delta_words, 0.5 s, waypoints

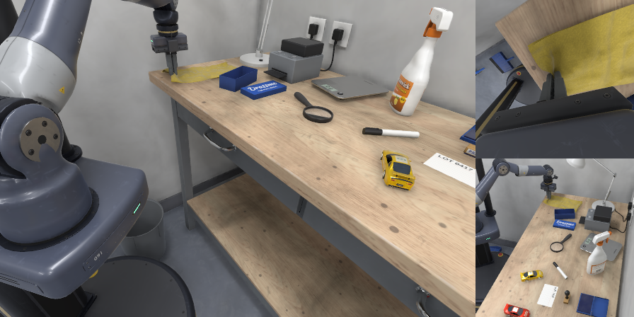R -219 299 925, 2 100 2, 87 -2 49, 3. Camera 1224, 2 59 81, 100 -4 0

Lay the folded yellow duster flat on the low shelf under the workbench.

R left 1 up 35 near 1 tipnear 1 tipleft 1 close 3
